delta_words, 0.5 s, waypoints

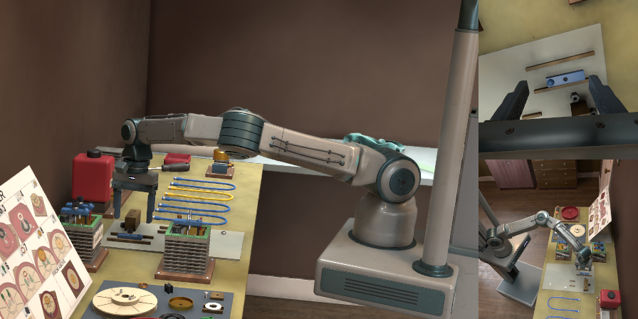R -228 639 1888, 0 100 -6, -97 1 23, 78. Base. Camera 1533, 2 24 97, 100 -8 0

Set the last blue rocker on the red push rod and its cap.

R left 9 down 53 away 8 tipaway 3 ccw 8 B500500500
